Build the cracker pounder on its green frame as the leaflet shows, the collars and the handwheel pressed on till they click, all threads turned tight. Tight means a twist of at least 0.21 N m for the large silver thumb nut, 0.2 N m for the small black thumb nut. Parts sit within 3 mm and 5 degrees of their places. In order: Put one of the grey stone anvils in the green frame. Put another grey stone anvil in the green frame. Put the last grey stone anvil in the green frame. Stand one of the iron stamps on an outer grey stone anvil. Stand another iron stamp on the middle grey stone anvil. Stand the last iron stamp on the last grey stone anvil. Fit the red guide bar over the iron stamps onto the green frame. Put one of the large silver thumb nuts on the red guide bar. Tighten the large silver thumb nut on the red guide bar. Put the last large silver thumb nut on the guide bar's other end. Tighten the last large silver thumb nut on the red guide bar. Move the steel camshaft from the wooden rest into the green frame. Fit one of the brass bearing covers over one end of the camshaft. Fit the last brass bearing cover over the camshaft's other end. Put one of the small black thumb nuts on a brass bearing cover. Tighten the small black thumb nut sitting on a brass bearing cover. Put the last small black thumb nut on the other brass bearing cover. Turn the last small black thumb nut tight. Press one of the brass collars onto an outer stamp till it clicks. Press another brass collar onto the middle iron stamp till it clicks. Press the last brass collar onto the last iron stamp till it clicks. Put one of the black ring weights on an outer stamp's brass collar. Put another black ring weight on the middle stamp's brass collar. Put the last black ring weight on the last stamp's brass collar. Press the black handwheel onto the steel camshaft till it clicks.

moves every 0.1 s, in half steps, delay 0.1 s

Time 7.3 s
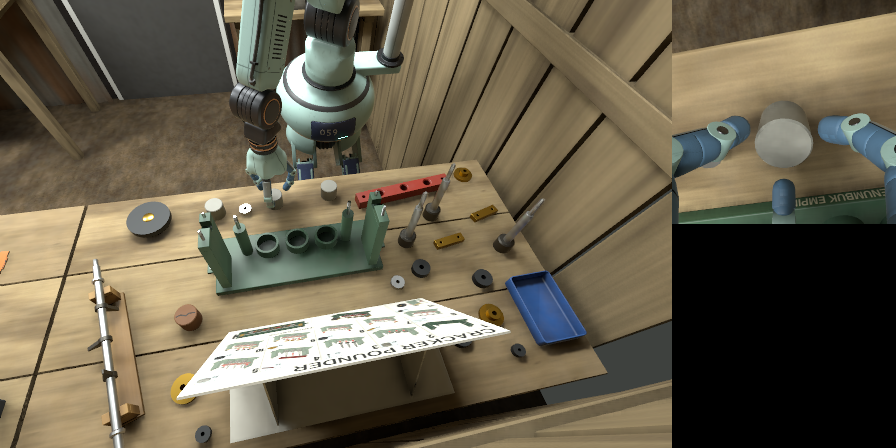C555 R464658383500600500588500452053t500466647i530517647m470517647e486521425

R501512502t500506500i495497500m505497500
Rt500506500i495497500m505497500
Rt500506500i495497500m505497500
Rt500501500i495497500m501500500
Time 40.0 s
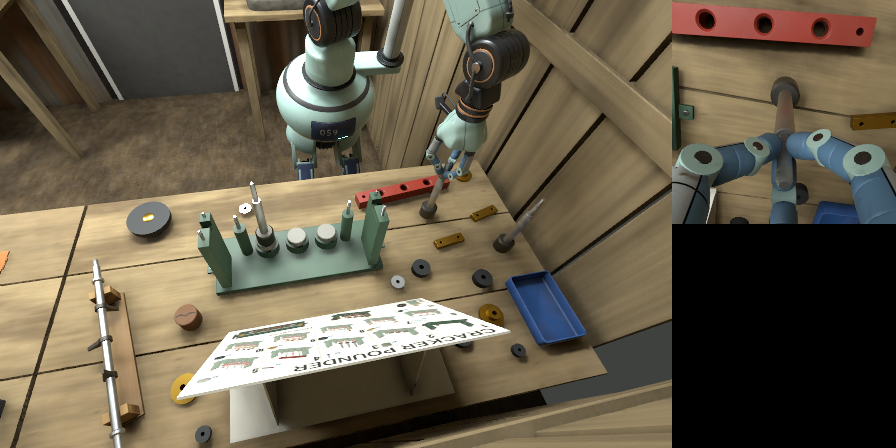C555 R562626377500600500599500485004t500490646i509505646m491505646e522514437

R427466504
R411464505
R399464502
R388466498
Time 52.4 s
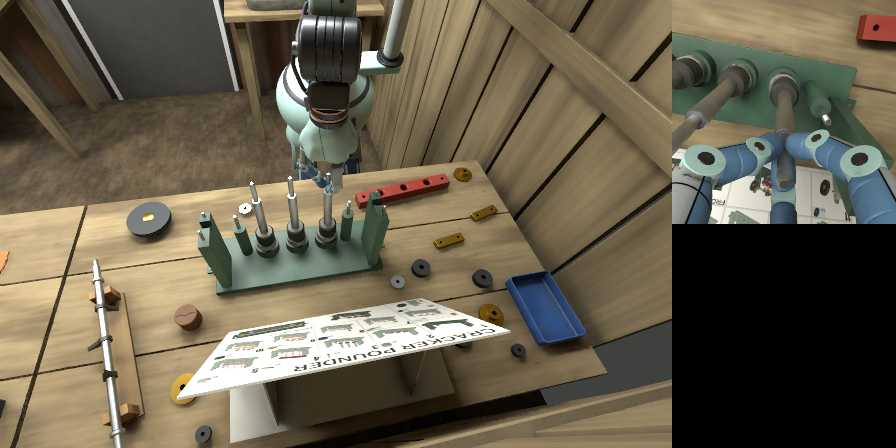C555 R498614353500600500599500485004t500491646i509505647m490505646e502514432

R500502500
R500504500
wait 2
R503500501
R505500502
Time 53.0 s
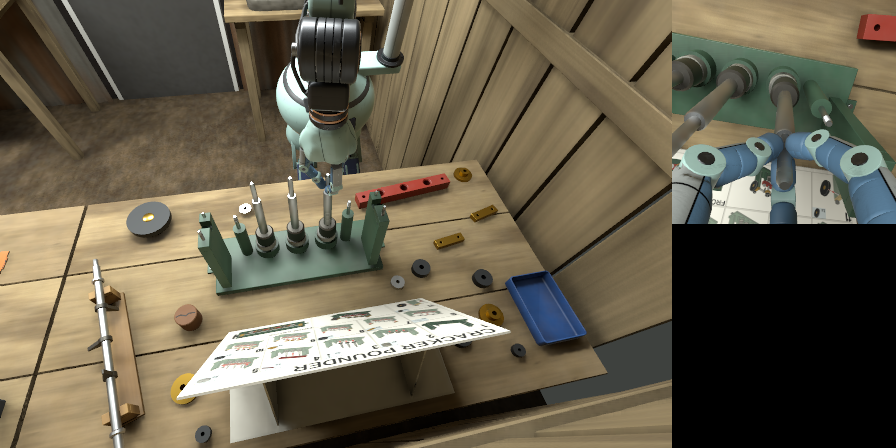C555 R498615353500600500599500485004t500491646i509505646m491505646e502514432

R504496503
R501494502
R500494500
hold
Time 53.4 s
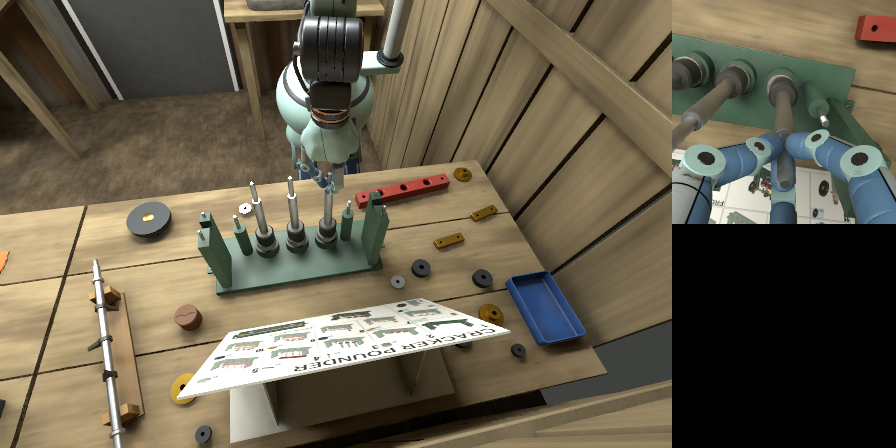C555 R499614354500600500599500485004t500491646i509505646m490505646e502514432

R498494501
hold
R498496501
R497500499
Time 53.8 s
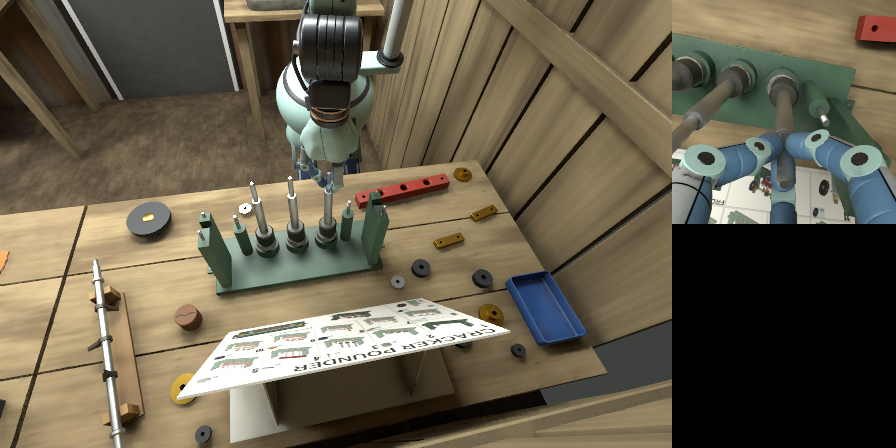C555 R499614354500600500599500485004t500491646i509505646m490505646e502514433

R498502501
R498502501
R500502500
R500504500
hold
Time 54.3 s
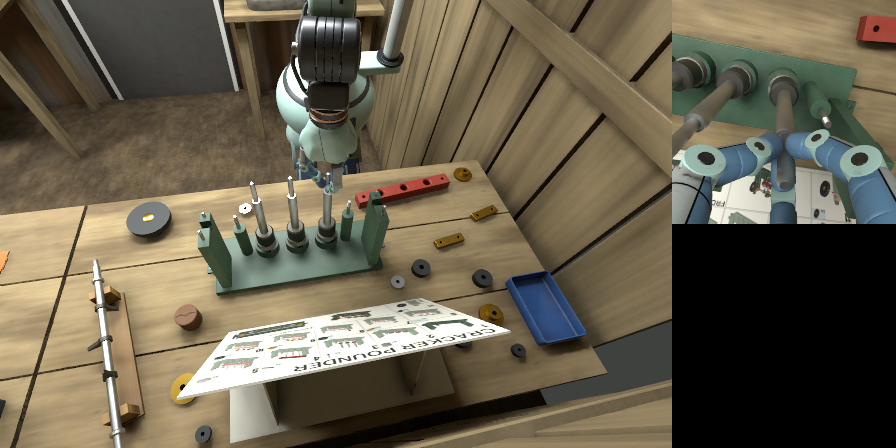C555 R498615354500600500599500485004t500491646i509505646m491505646e502514432

hold
R501502502
R504500503
R503498501
R500494500m517491489
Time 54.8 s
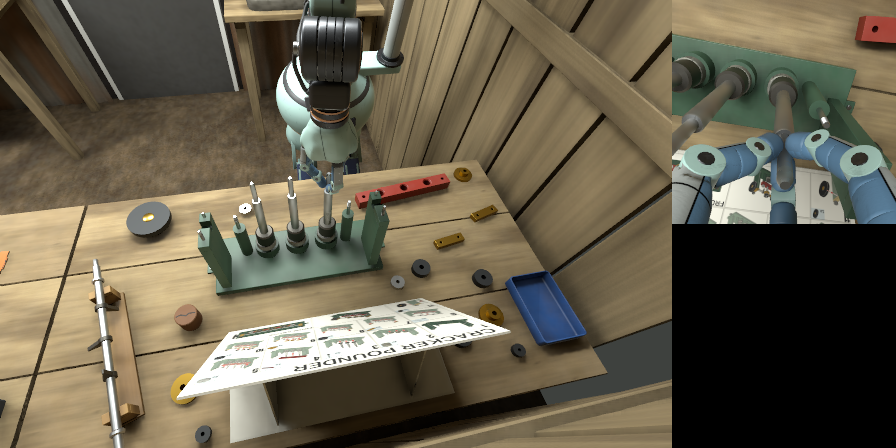C555 R499615354500600500599500485004t500491646i509505646m490505646e502514433

hold
R500494500
R500494500
R497494499
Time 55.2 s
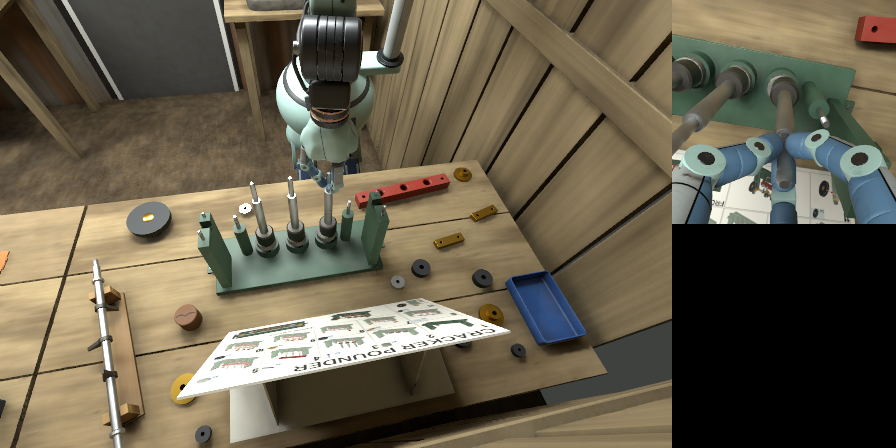C555 R499614354500600500599500485004t500491646i509505646m491505646e502514433

R497498499
R499500498
R500500500
R500502500
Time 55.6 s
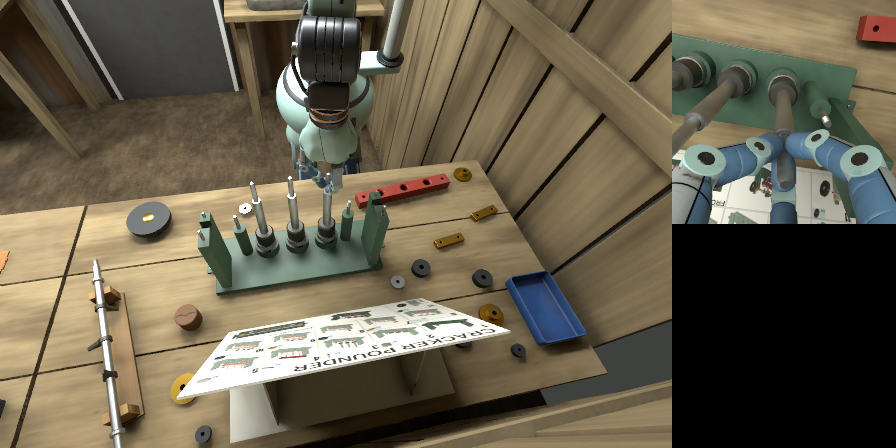C555 R498615354500600500599500485004t500491646i509505646m491505646e502514432

hold
R500504500
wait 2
R500506500t500510495i487492492m513493492
R500504500t500503499i495497498m505497498
Rt500499500i501500500m499500500
R501498502t500497500i503501500m497501500
R502480504t500495499i504502499m496502499
R508456507t500487499i511507499m489507499
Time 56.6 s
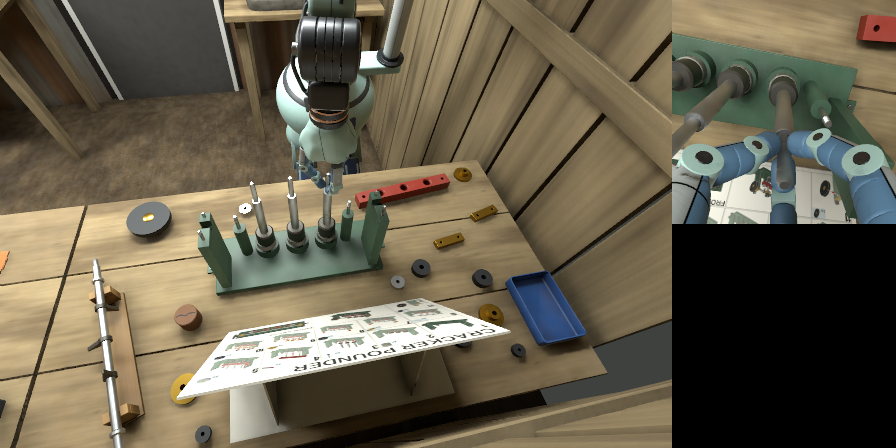C555 R498614354500600500599500485010t500488647i511506647m488506647e502514433

R526432521501504497500t500489500i509506500m491506500
R546428536501510497500t500494501m495504501
R567472548505522496500i502501501m499501501
R580528552508534494500
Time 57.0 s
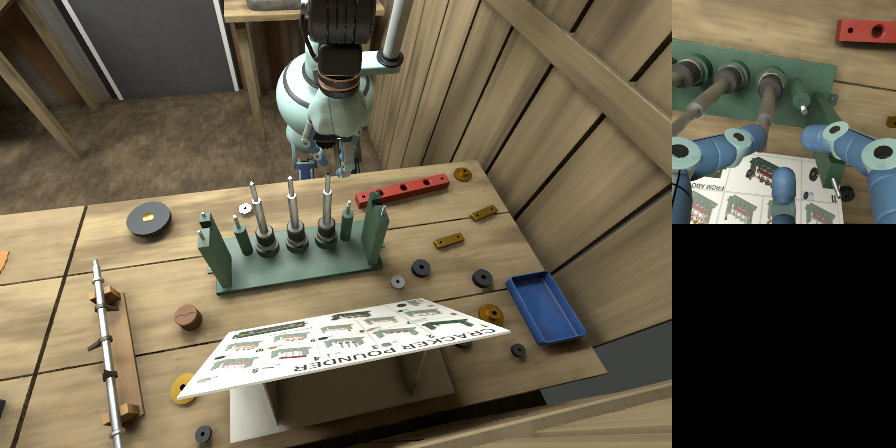C555 R506601359501600500598499479031t500477647i520512646m480512646e504509442

R581562550511542490500
R575572546513548489500
R571576546515550490500
R568574545515550490500
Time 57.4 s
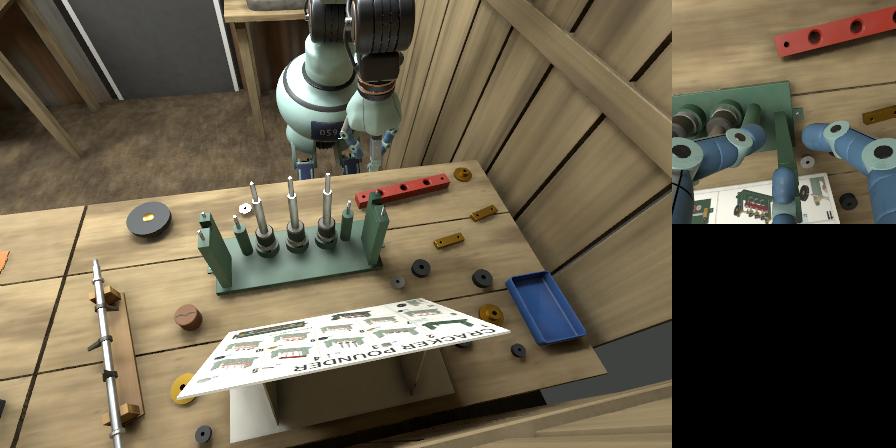C555 R523614370508599507586496448030t500477647i520512647m480512647e507510441

R566578546516552492500
R562578546516550492500
R563582548517550494500
R559582545517546494500
